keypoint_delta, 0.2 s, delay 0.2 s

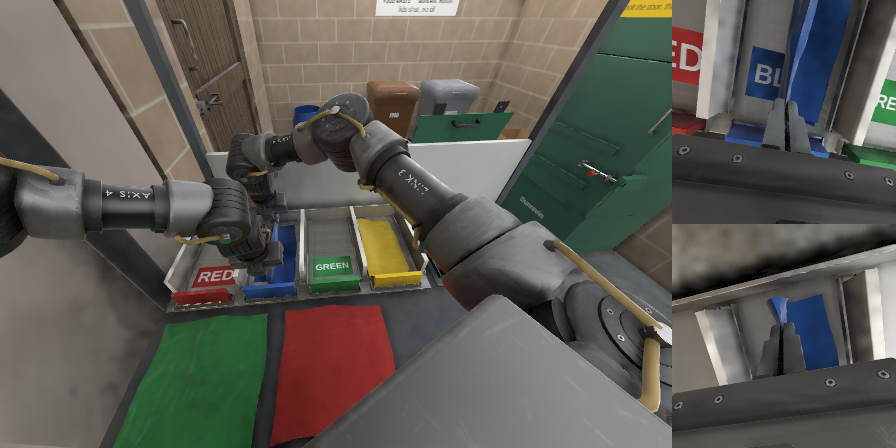R -203 494 554, -3 94 34, 99 0 10, 2. L -184 494 362, -4 94 34, 100 0 10, 2. Base. Head -32 43. Camera 565, 0 68 73, 100 0 0

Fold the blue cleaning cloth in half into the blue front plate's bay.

R483518498494499500503499501 L483518498496500500505500501 B500500500 E501500
